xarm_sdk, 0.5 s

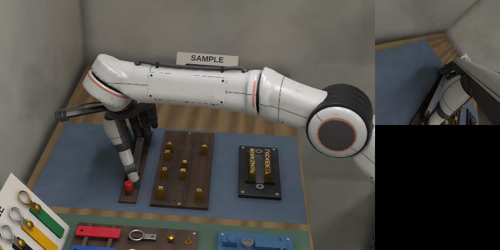R 781 -56 24, -20 -12 -97, 51 -86 0, 136, tips 22 -21 172, 30 147 177, 5 156 175, -17 147 172, -39 142 149. Base. Camera 212 959 799, 34 -79 -51, -91 -41 3
arm.set_servo_cartesian([780.9, -55.9, 24.1, -179.8, 13.4, 30.7])
arm.set_gripper_position(850)
arm.move_thumb(21.6, -20.7, 171.9)
arm.move_index(29.7, 146.9, 176.8)
arm.move_middle(5.2, 155.9, 175.1)
arm.move_ring(-17.3, 147.1, 172.4)
arm.move_little(-39.2, 142.0, 148.6)
base.move(0.0, 0.0, 0.0)

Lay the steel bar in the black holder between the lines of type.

arm.set_servo_cartesian([781.1, -56.3, 31.4, -179.8, 13.4, 30.8])
arm.move_thumb(21.3, -17.4, 172.1)
arm.move_index(29.8, 147.2, 176.1)
arm.move_middle(5.4, 149.1, 176.2)
arm.move_ring(-17.3, 147.2, 172.4)
arm.move_little(-39.9, 144.6, 147.2)
base.move(0.1, 0.0, 0.0)
